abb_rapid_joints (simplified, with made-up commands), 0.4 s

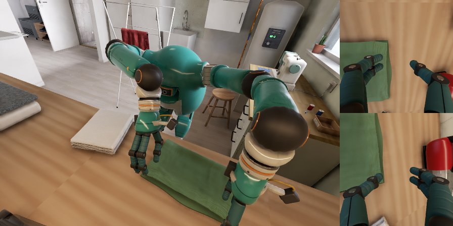R joints 142 16 -94 48 103 -64 66, 654 180 111, 44 26 -86, 90 -10 43, 58, tips 0 -38 145, 12 37 147, -12 37 147. L joints 132 66 -97 44 -71 89 -1, 679 403 101, 14 -1 -99, 98 -10 14, 59, tips 0 39 146, 12 -37 147, -12 -37 147. Torso joints 358. Camera 882 310 483, -75 -28 -60, -40 91 8
T_ROB_R: MoveAbsJ [142.5,16.3,-93.8,47.7,103.0,-63.9,65.7], v10, fine, tool0;
T_ROB_R: g_MoveTo 58.3;
T_ROB_R: Set_thumb [0.0,-38.3,145.5];
T_ROB_R: Set_index [11.5,37.0,147.0];
T_ROB_R: Set_middle [-11.5,37.1,146.7];
T_ROB_L: MoveAbsJ [131.6,66.1,-97.4,43.5,-70.8,89.4,-0.9], v10, fine, tool0;
T_ROB_L: g_MoveTo 58.5;
T_ROB_L: Set_thumb [0.0,38.6,145.7];
T_ROB_L: Set_index [11.5,-37.0,146.9];
T_ROB_L: Set_middle [-11.5,-37.1,147.0];
Set_torso [357.8];

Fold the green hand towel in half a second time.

T_ROB_R: MoveAbsJ [143.3,18.3,-94.1,53.8,104.5,-64.7,53.4], v80, fine, tool0;
T_ROB_R: g_MoveTo 58.8;
T_ROB_R: Set_thumb [0.0,-38.4,145.4];
T_ROB_R: Set_index [11.5,37.1,146.9];
T_ROB_R: Set_middle [-11.5,37.6,146.3];
T_ROB_L: MoveAbsJ [131.8,65.9,-96.2,50.3,-70.7,91.0,-9.3], v150, fine, tool0;
T_ROB_L: g_MoveTo 58.4;
T_ROB_L: Set_thumb [0.0,38.6,145.6];
T_ROB_L: Set_index [11.5,-37.4,147.0];
T_ROB_L: Set_middle [-11.5,-37.3,147.2];
